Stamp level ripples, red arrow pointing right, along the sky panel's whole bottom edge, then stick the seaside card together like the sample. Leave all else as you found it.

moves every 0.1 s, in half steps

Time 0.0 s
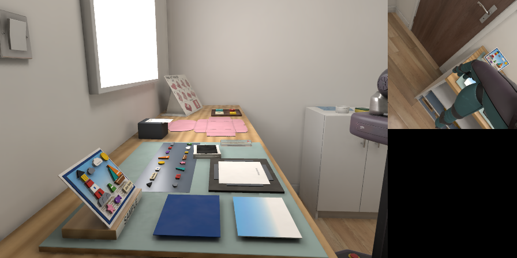C512 R595527325500600500404500471096t515488623i521606624m504606625r487607622l472604602e672451404

R500498503
B503503499
B510510495
B521519490
B532528486
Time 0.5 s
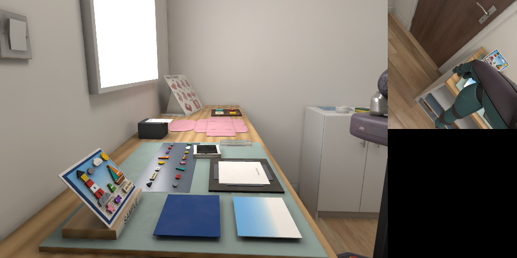C512 R591527322499600500404500472096t515488623i521606624m504606625r487607622l472604602e669451400

B540536483
B545540480
B547542478
B547542479
B544540480
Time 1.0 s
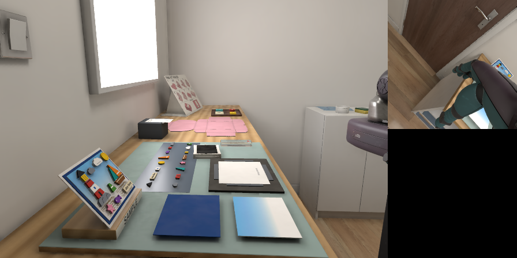C512 R561527300500600500402500480096t515488623i521606624m504606625r487607622l472604602e647451375

B538534483
B530527486
B521519490
B511510495
hold
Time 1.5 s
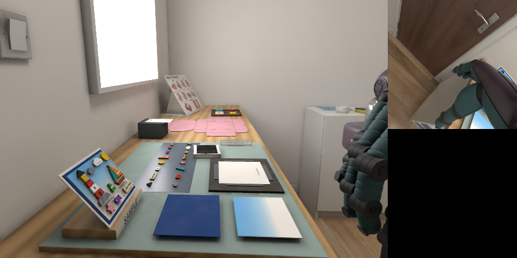C512 R546528291500600501401500484096t515488623i521606624m504606625r487607622l472604602e633451360

hold
hold
hold
hold
hold
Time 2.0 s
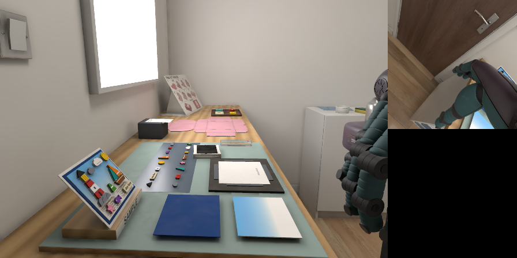C512 R546527291500600500401500483096t515488623i521606624m504606625r487607622l472604602e633451360

R503498502
hold
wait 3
Rr500497501
Ri501500500m501500500r500476499l501488505
Ri502500500m502500500r501442481l505457504
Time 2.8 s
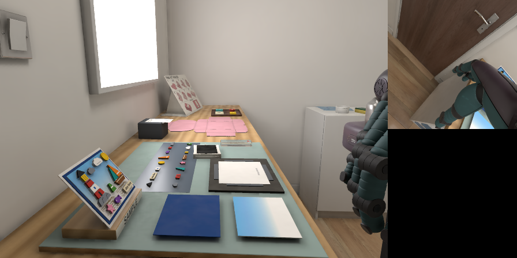C512 R546527291500600500401500483096t515488623i521606624m504606625r487600623l472602604e633451360

Rr502440455l507437481
Ri502500500r502462451l505450456
Rr501489467l503477458
Rr501499488l501498477
Rl500502493
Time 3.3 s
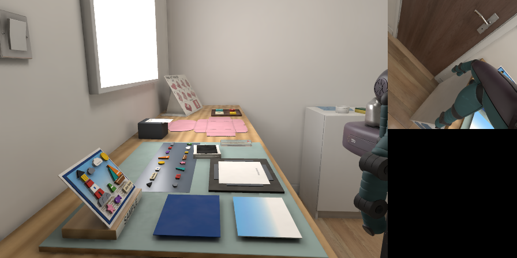C512 R546527291500600500401500484096t515488623i524605624m506606625r490540571l479538564e633451360

Rr501500498l500501496
Rr500500498l500501497e484492508
Rr500500496e472486516
Re461480523
Re457480525
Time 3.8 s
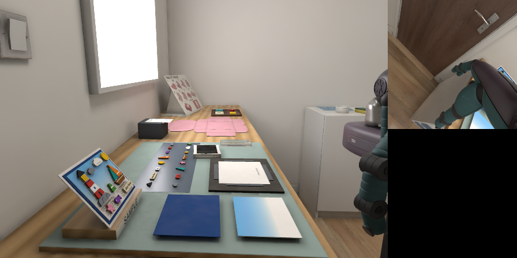C512 R546527291500600500401500483096t515488623i524605624m506606625r490540566l479540560e630449362

Re456482527
R503496515500504500500t500509501i500488501m500491500e465480528
R508494547500516500500t500512501i500485501m500488500e490474533
R514494582500528500500t500513501i500487500m500488500
R520492610500538500500t500512500i500489500m500488500
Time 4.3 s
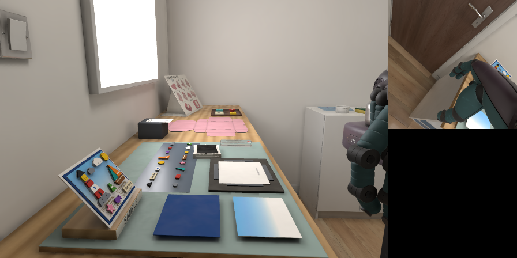C512 R547527298500600500400500492076t515501624i524590625m506594625r490540566l479540560e625444368

R523492625500544500500t500512500i500495500m500488500
R523490633500546500500t500505500i500495500m500494500
R522490637500548500500t500505500i500497500m500495500
R522490637500548500500t500505500i500497500l500500499
R522492637500548500500t500501500
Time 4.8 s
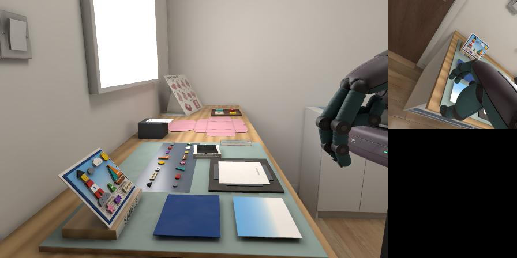C512 R552525323500600500403500523057t515512624i524583625m506583625r490540566l478540560e633437379

R522492637500548500500t500505500i500496500m500497500
R522492637500548500500t500499500i500499500m501499500
R523492635501546498500
R524492634501546498500t500498500i500502500
R522492630501544498500i500501500
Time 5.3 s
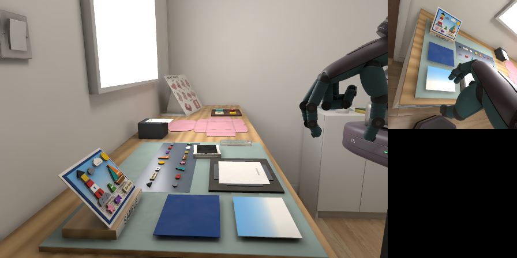C512 R556524349500600499414500551056t515511624i524582625m507582625r490540566l478540559e636431392

R519494612501538498500
R513496577503526500500
hold
R503498515502506501500
R501500506500502500500
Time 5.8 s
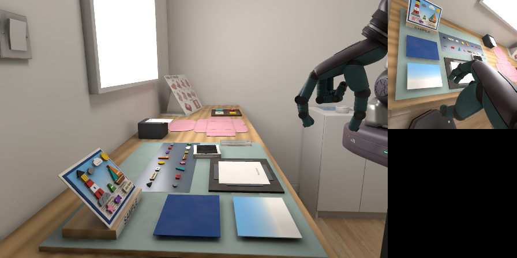C512 R558523360500600500423500563056t515511624i524582625m507582625r490540566l478540559e636429400

hold
hold
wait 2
R502498504
hold
hold
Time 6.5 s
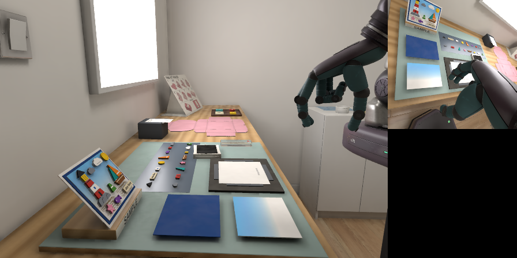C512 R558523361500600500423500563056t515511624i524582625m507582625r490540566l478540559e636429400

hold
R502498501
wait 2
R501506537500512500500
R504514572500522500500
R504522608500534500500
R506526625500540500500
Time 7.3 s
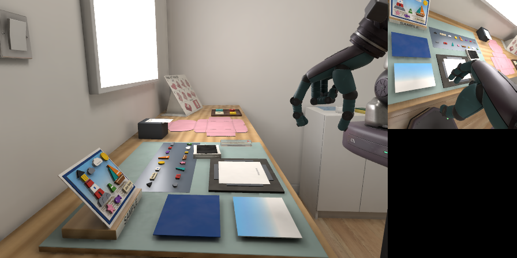C512 R558525371500600500430500572056t515511624i524582625m507582625r490540566l478540559e635428404

R507530633500542500500
R509530634500544500500
R510530635500544500500
R510530635500544500500
R509530634500544500500
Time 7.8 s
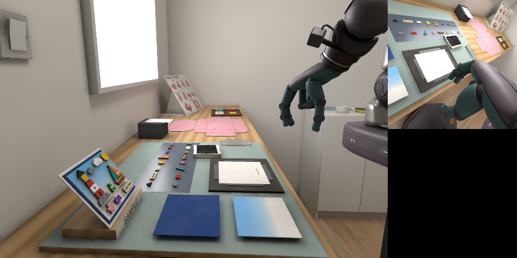C512 R559531396500600499454500589056t515511624i524582625m507582625r490540566l478540559e633427413

R507530636500544500500
R507530636501544498500
R509530634501542498500
R508528629502542501500e495504471
R508526619502538501500
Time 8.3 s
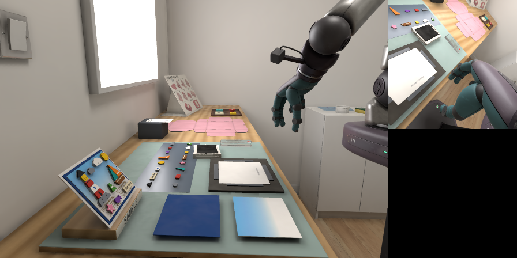C512 R560537422500600499481501598056t515511624i524582625m507582625r490540566l478540559e632427414

R507518585502528501500
R504508549
hold
R501500508
hold
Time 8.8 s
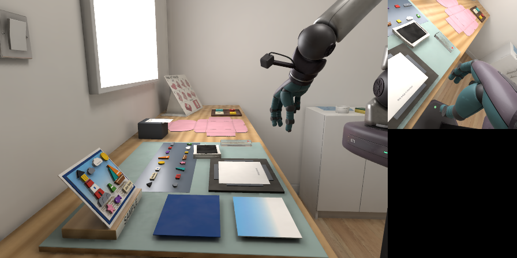C512 R561539430500600500490500599056t515511624i524582625m507582625r490540566l478540559e631427410

hold
R491508537500502500500
R480516574500506500500
R470524609500508500500
R464528627500510500500
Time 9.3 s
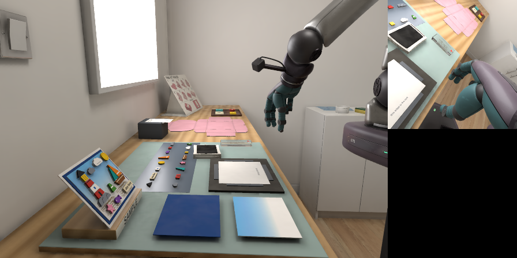C512 R558541440500600500493500600056t515511624i524582625m507582625r490540566l478540559e628429403

R463530637500510500500
R462530641502512501500
R464532642502512501500
R464534642502512501500
R464536642502510501500
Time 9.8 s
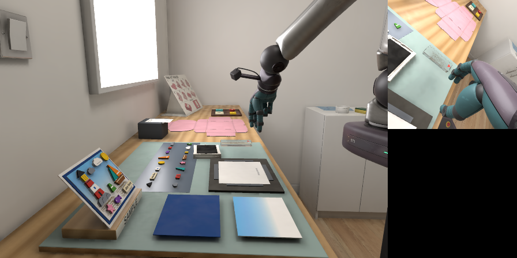C512 R551548467500600500500500600056t515511624i524582625m507582625r490540566l478540559e605435396

R464536642500510503500
R465540638499510502500
R466542634500510500500
R472544616500510500500
R478542592502508501500
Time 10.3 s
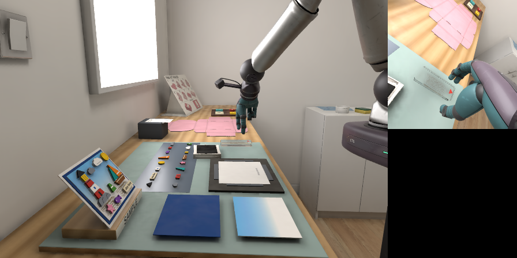C512 R544556492501600499507501600056t515511624i524582625m507582625r490540566l478540559e582444408

R488532557
R495518529
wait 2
R502500501
hold
R500502500
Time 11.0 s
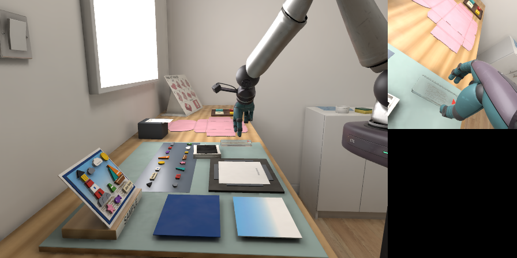C512 R542559497500600500509500600056t515511624i524582625m507582625r490540566l478540559e576448413

R490520500
R481538498
R481548498
R488546499
R496536499
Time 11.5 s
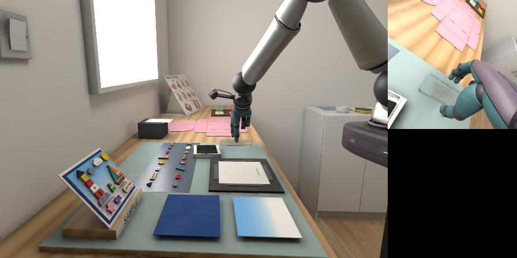C512 R540564497500600500509500600056t515511624i524582625m507582625r490540566l478540559e571452413

R500526500
hold
R502508501
hold
Rt500506500i500494500m500494500
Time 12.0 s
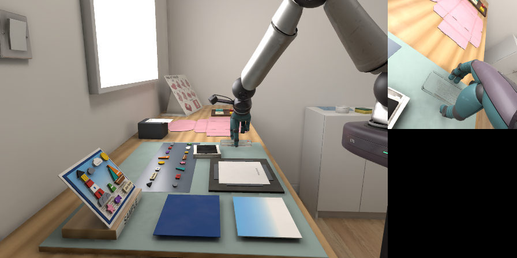C512 R539569497500600500509500600056t515511624i524582625m507582625r490540566l478540559e569455413

Rt500512500i500488500m500488500
Rt500512500i500488500m500488500
Rt500511500i500488500m500488500
Rt500503499i499498499m499498499
Rt501512497i499496498m499496497r500501498l501500498
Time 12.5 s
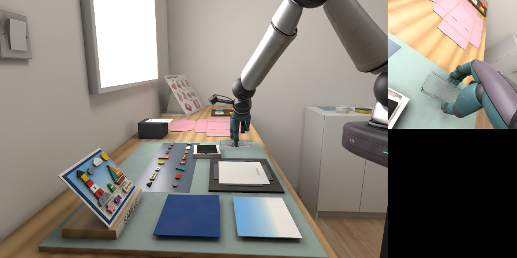C512 R539569497500600500509500600040t515518625i524572626m507572627r490540566l478540559e569455413

R501500498t502520495i499493497m499493496r500500497
Rt502521495i499491498m500491497r500500497l501500497
Ri499489498m500490497r500500497
R502492501t501520496r500500497l500500498
R502486501r500500497l500500498
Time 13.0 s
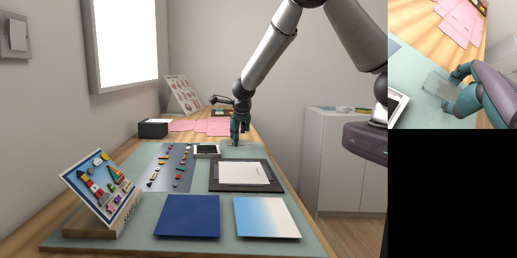C512 R539569497500600500509500600039t515520624i524573625m507573625r490540562l479540556e569455413

R502474501r500500497l500500498
R501464498
R493454492500490500500r500501497l500501498e536464503
R485448483500478500500e544458502
R473452476500464500500
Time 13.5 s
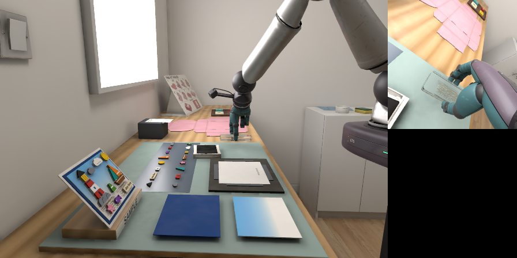C512 R539563496500600500507500600039t515519624i524573625m507573625r491540558l479540553e574450413

R468460470500456500500r499501499l500501498
R465470467500450500500
R463478466500448500500
R462482465500448500500r500502499
R463486466500448500500
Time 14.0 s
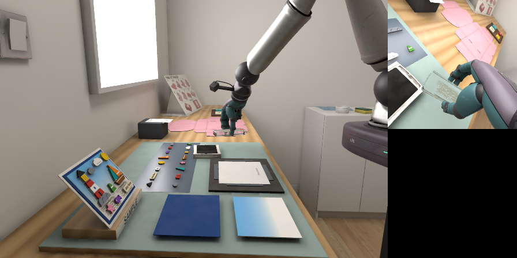C512 R531556490500600500473500596039t515519624i524573625m507573625r490542556l478542551e582443415

R462488465499448502500
R463490466499448502500
R460492466499448502500
R462494467500448500500
R460494466500448500500
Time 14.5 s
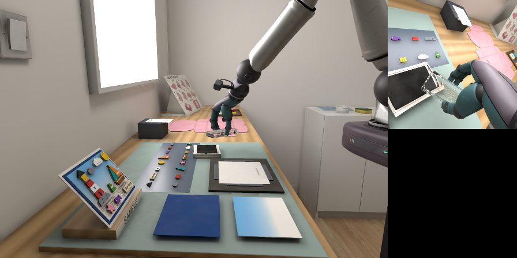C512 R525555484500600500445500584039t515519624i524573625m507573625r490543556l478542551e588439422

R462496465500448500500
R462496465499448502500
R463500466499448502500
R463502466499448502500
R463506466500448503500
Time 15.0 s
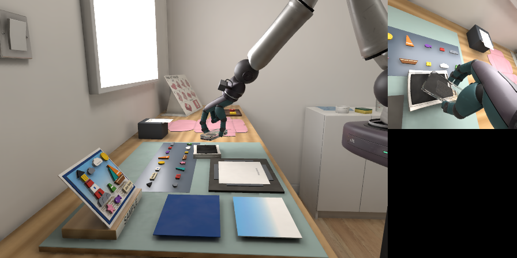C512 R516555476501600500418501557039t515519624i524573625m507573625r490543556l478542551e593438435

R462512467500450503500
R465518470500454503500
R476516479499466502500
hold
hold
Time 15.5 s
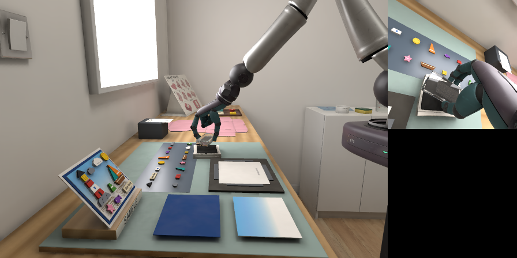C512 R510558472500600500405500532039t515519624i524573625m507573625r490543556l478542551e595441450

R501500496500498500500
hold
hold
R503498500
hold
hold
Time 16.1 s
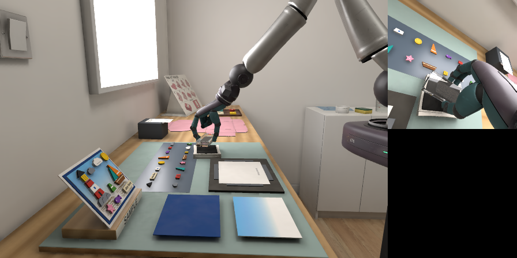C512 R510558471500600500405500531039t515519624i524573625m507573625r490543556l478542551e595441450

hold
R504498498
hold
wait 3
R502512501
R503526502
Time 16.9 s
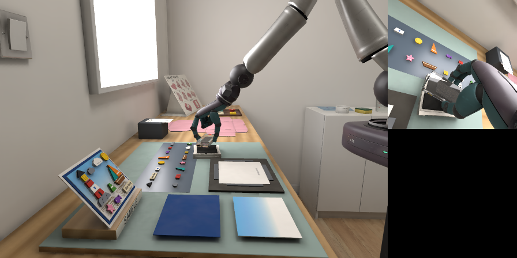C512 R510559471500600500405500531039t515519624i524573625m507573625r490543556l478542551e595441450

R503532502
R503526502
R504520501
R504514501
R503500500
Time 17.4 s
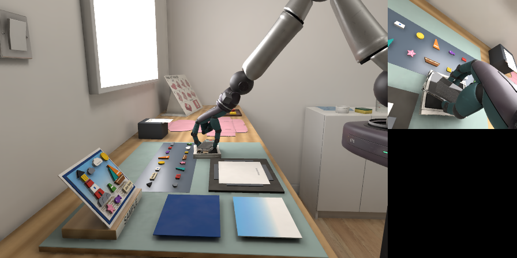C512 R510564471500600500405500531039t515519624i524573625m507573625r490543556l478542551e591443450

R503488500
R503494500
R503504500
R501502498
R501492498
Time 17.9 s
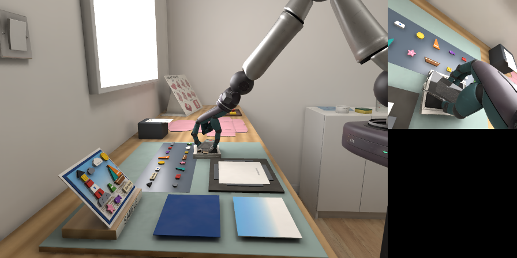C512 R511564471500600500405500531039t515519624i524573625m507573625r490543556l478542551e591443450

R500494500
R502504501
R502504501
R503492500
R503476500
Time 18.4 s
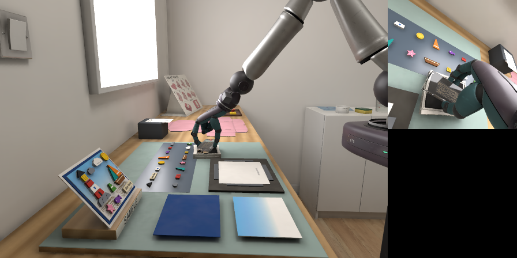C512 R511564471500600500405500531039t515519624i524573625m507573625r490543556l478542551e591443450

R504464495
R507458478500498500500
R514458453500496500500
R523460416500494500500
R532466385500494500500
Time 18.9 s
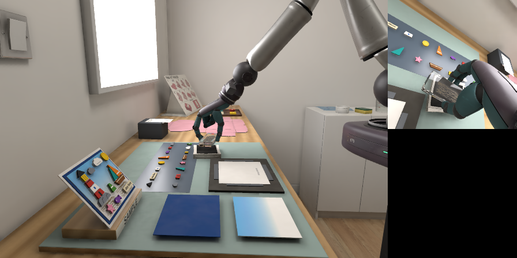C512 R513556464500600500405500530039t515519624i524573625m507573625r490543556l478542551e596439446

R538470365500492500500
R542474357500492500500
R543478355500492500500
R542480357500492500500
R540482359499492502500
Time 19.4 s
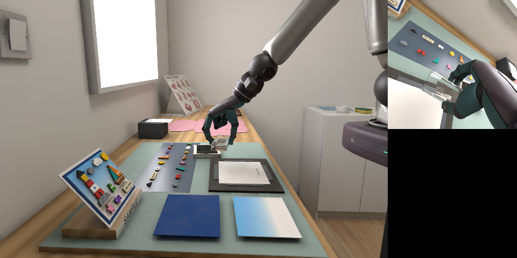C512 R520552437500600500403500525039t515519624i524573625m507573625r490543556l478542551e602432424

R540484359499492502500e548488403
R542486357500492500500e551492413
R540486356500492500500e553494420
R541486354500492500500e555498427
R543486353498492499500e556500435
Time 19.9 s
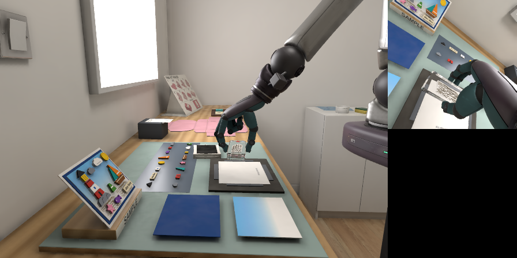C512 R527549409500600500402500520039t515519624i524573625m507573625r490543556l478542551e611431406

R544488351498490499500e553500445
R544488351498490499500e549502454
R544488351500490500500e544502461
R543488353500492500500e537504466
R543488353500492500500e530506468
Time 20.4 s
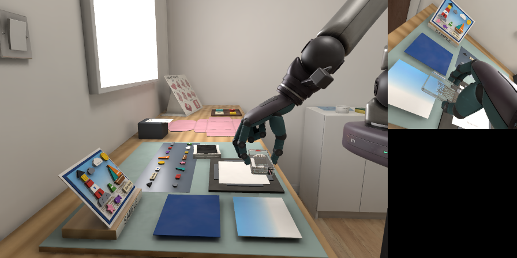C512 R535547381500600500401500514039t515519624i524573625m507573625r490543556l478542551e620431396

R543488353500492500500e523508467
R540490366499492502500
R535490385497492500500
R525494420
R516496454498496499500
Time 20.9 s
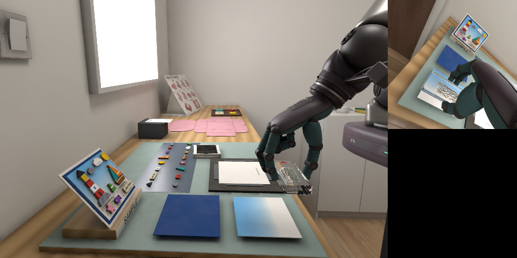C512 R541546358500600500400500510039t515519624i524573625m507573625r490543556l478542551e624432390

hold
hold
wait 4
R499496504
hold
hold
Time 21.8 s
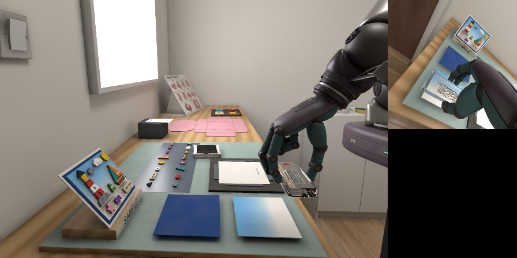C512 R542546356500600500400500509039t515519624i524573625m507573625r490543556l478542551e624433390

R500498503
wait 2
R502534504
R502568504
R502592504
R502592504
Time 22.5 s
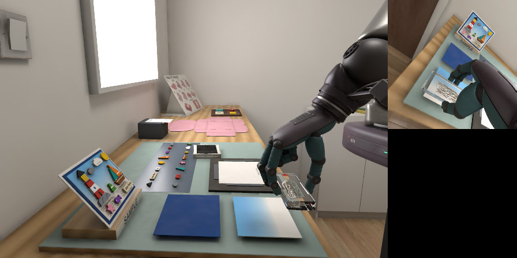C512 R542551356500600500400500509039t515519624i524573625m507573625r490543556l478542551e623436383

R502576504499502502500
R502558504
R502538504
R502524504
R500516503500500500500
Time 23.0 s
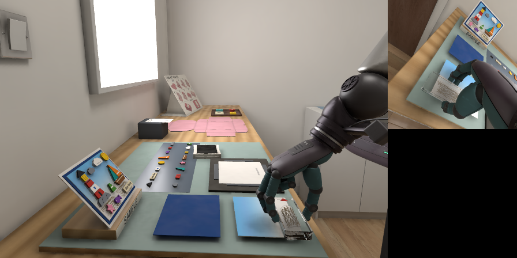C512 R542565356500600500400500509039t515519624i524573625m507573625r490543556l478542551e622444370

R500510503
R500508503
R502506501
R502504501
R502506501
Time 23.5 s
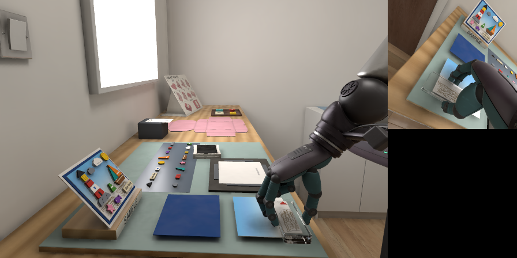C512 R541567357500600500400500509039t515519624i524573625m507573625r490543556l478542551e622445368

hold
hold
Rt503521495m500491498
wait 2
R502502501
R502498501
R502496501
R502490501
R502480501
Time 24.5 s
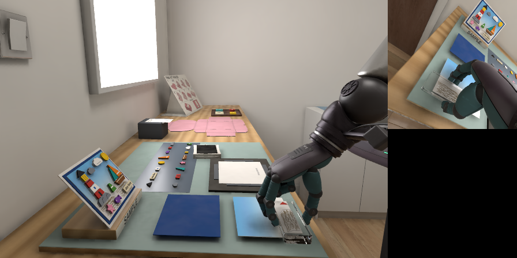C512 R542566356500600500400500509039t515519624i524573625m507573625r490543556l478542551e622445368

R501470506
R496462525
R489458550500502500500
R480460584500504500500
R471464615500506500500
